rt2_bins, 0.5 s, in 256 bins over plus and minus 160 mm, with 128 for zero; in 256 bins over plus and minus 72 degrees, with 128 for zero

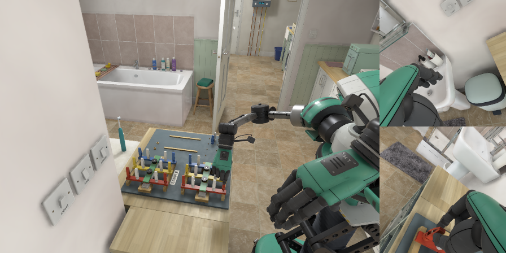R 491 -91 113, 2 3 -100, 33 95 3, 0, tips 15 35 124, 16 56 126, 7 45 63, -10 42 56, -22 42 51. L 472 346 483, 0 0 -100, -100 0 0, 96, tips 15 12 123, 21 -106 124, 4 -106 125, -13 -107 122, -28 -104 102. Base. Camera 707 603 831, -8 -84 -53, -100 9 1

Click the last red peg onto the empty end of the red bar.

0 127 128 122 128 128 128 255 129 129 127 128 127 128 128 128 128 128 128 128 128 128 128 128 128 128 128 128 128 0 128 128 128 128 128 128 128 128 128 128 128 128 128 128 128 128 128 128
